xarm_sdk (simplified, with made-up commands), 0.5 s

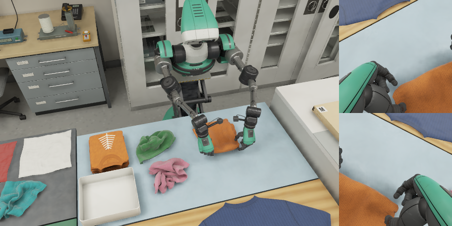R 724 -73 848, -36 24 -90, 93 4 -36, 24, tips 15 20 124, 15 74 125, 7 43 74, -10 40 66, -22 39 59. L 719 92 846, -34 -26 -90, -93 -4 36, 24, tips 15 -20 125, 15 -74 126, 6 -43 74, -10 -40 66, -21 -39 59. Base. Camera 1594 -461 2077, -69 13 -71, 19 98 -1
right.set_servo_cartesian([724.1, -72.9, 848.4, -158.3, -14.0, 86.9])
right.set_gripper_position(210)
right.move_thumb(15.1, 19.9, 124.2)
right.move_index(15.1, 74.0, 125.4)
right.move_middle(6.6, 43.2, 73.9)
right.move_ring(-10.1, 39.9, 65.9)
right.move_little(-21.5, 38.8, 59.4)
left.set_servo_cartesian([719.0, 91.6, 846.1, 158.2, -13.2, -82.2])
left.set_gripper_position(212)
left.move_thumb(14.6, -19.6, 124.6)
left.move_index(15.0, -73.9, 125.8)
left.move_middle(6.5, -43.2, 74.4)
left.move_ring(-9.9, -40.3, 65.9)
left.move_little(-21.5, -38.9, 59.4)
base.move(0.0, 0.0, 0.0)

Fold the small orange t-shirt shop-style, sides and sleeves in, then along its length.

right.set_servo_cartesian([720.0, -75.2, 901.6, -171.2, -14.6, 89.7])
right.set_gripper_position(249)
right.move_thumb(15.1, 17.0, 124.2)
right.move_index(15.0, 76.6, 125.4)
right.move_middle(6.6, 43.2, 74.0)
right.move_little(-20.9, 39.1, 59.1)
left.set_servo_cartesian([715.6, 93.2, 900.0, 171.2, -14.0, -85.3])
left.set_gripper_position(245)
left.move_thumb(14.6, -17.0, 124.6)
left.move_index(15.0, -76.5, 125.8)
left.move_middle(6.4, -43.0, 73.9)
left.move_ring(-9.9, -40.6, 66.3)
left.move_little(-20.6, -39.4, 58.7)
